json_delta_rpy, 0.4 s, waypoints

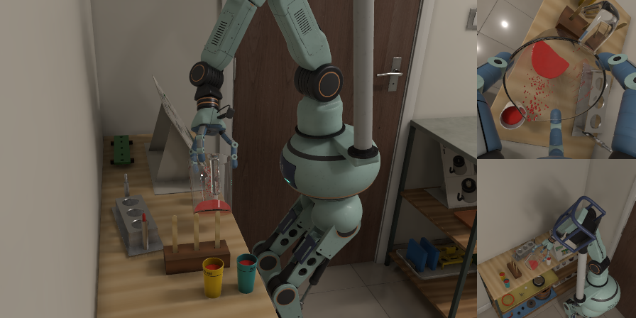R 367 251 166, 8 65 -76, 100 -2 8, 111, tips 0 -65 146, 54 30 147, -55 30 147. Base. Camera 576 1390 697, -22 -89 -41, -97 23 3

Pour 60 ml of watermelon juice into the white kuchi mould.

{"arm": {"position": {"x": 6.5, "y": 17.4, "z": 1.2}, "rotation": {"roll": -14.7, "pitch": 1.5, "yaw": 1.9}, "grip": 0.68, "thumb": {"thumb_x": 0.0, "thumb_y": 31.4, "thumb_z": -0.8}, "index": {"index_x": -35.3, "index_y": -26.8, "index_z": -7.0}, "middle": {"middle_x": 36.0, "middle_y": -22.8, "middle_z": -5.1}}, "base": {"forward": 0.0, "left": -0.2, "turn_left": 0.0}}
